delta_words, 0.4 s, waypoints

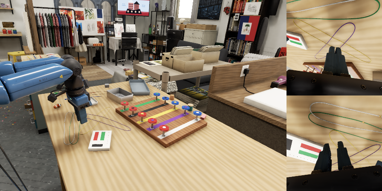R -240 404 689, 6 99 12, -68 -5 73, 18. L -254 405 835, 45 85 -26, 8 25 97, 2. Base. Camera 476, 2 38 92, 100 -4 0

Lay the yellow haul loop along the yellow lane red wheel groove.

R left 6 down 17 away 37 tipnear 1 ccw 25 tipright 2 L left 4 down 18 away 10 tipaway 10 cw 15 tipright 8 open 4 B500500500
